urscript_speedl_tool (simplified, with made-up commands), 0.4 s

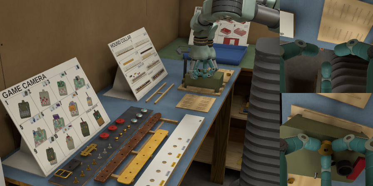R 319 574 1612, 0 100 0, -79 0 61, 19, tips 0 -18 132, 15 9 132, -15 8 132. L 252 511 1406, 1 100 1, -33 0 94, 29, tips 0 23 133, 20 -11 133, -19 -11 133. Base. Camera 663, 0 38 92, 100 0 0

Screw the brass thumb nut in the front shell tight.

right: speedl(in_tool([0.000, -0.002, -0.002, -0.01, 0.00, 1.64]), a=5)
right: rq_move(248)
right: set_thumb([0.000, 0.000, 0.000])
right: set_index([0.000, 0.000, 0.000])
right: set_middle([0.000, 0.000, 0.000])
left: speedl(in_tool([0.000, 0.000, 0.000, 0.00, 0.00, 0.00]), a=5)
left: rq_move(202)
left: set_thumb([0.000, 0.000, 0.000])
left: set_index([0.000, 0.000, 0.000])
left: set_middle([0.000, 0.000, 0.000])
set_base([0.000, 0.000, 0.000])
